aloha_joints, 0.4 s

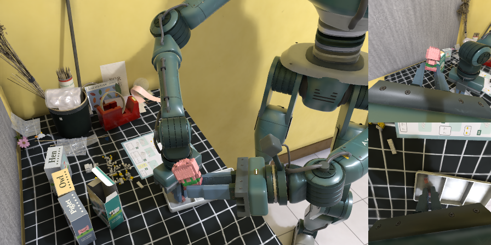R joints 45 42 -66 73 64 -73 -37, 479 -295 22, -2 4 -100, -90 43 4, 7. L joints 57 -13 -56 29 -56 39 -109, 595 -218 223, 23 -95 -21, -95 -17 -28, 24. Torso joints 459. Camera 936 -106 665, -72 -28 -64, -37 93 0
[0.992, -0.225, -0.986, 0.505, -0.971, 0.673, -1.907, 0.21, 0.781, 0.737, -1.154, 1.277, 1.121, -1.269, -0.644, 0.06, 0.459]

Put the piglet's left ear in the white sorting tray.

[0.992, -0.225, -0.985, 0.505, -0.970, 0.674, -1.908, 0.00, 0.779, 0.734, -1.154, 1.272, 1.120, -1.266, -0.646, 0.20, 0.459]
